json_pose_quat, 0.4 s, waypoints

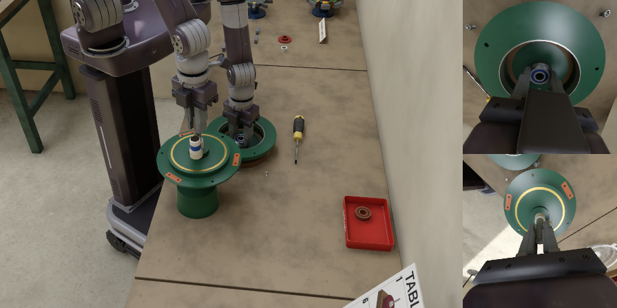R 440 -268 255, -1 0 -100, 100 -2 -1, 16. L 406 -40 42, -1 1 -100, -100 -2 1, 38. Base. Camera 1015 -917 944, -44 60 -67, 81 59 -1
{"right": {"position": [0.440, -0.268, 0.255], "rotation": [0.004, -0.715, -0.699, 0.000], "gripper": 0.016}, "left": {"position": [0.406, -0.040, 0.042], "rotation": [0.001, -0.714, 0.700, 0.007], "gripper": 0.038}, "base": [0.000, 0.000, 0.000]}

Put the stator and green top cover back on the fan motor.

{"right": {"position": [0.440, -0.268, 0.261], "rotation": [0.002, -0.715, -0.699, 0.000], "gripper": 0.000}, "left": {"position": [0.408, -0.040, 0.044], "rotation": [0.000, -0.714, 0.700, 0.003], "gripper": 0.049}}
